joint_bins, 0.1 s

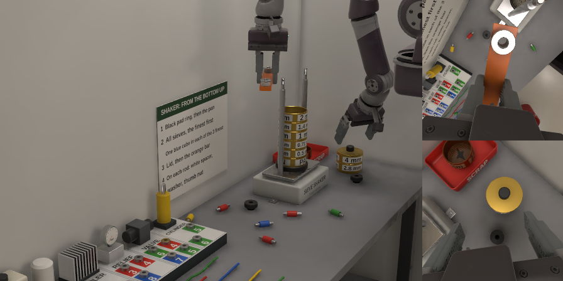R joints -27 46 58 93 45 -41 24, 338 -160 133, 40 -31 -86, -60 -80 1, 94. L joints 2 17 31 96 0 36 -67, 438 204 370, 1 0 -100, -90 -43 -1, 27. Torso joints 895. Base. Camera -358 1722 776, 51 -80 -32, -85 -53 -1

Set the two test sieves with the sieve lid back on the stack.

129 139 126 119 137 127 131 255 128 128 128 128 128 128 128 52 128 128 128 128
